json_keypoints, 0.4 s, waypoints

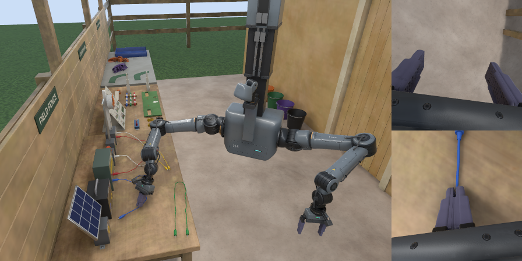R 557 -473 20, 53 -12 -84, -23 -97 0, 2. L 395 402 23, 14 -6 -99, 37 -92 11, 94. Base. Camera 1463 249 1127, -80 -34 -50, -39 92 0
{"right": {"points": [493.4, -458.2, 121.1, 559.3, -461.8, 20.2, 554.3, -483.6, 20.2]}, "left": {"points": [377.6, 408.9, 141.9, 415.9, 349.4, 29.6, 373.6, 454.5, 17.2]}, "base": [0.0, 0.0, 0.000]}

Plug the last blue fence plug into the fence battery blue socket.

{"right": {"points": [494.5, -458.3, 123.2, 563.0, -450.0, 22.3, 552.6, -495.1, 22.2]}, "base": [0.1, -0.2, 0.000]}
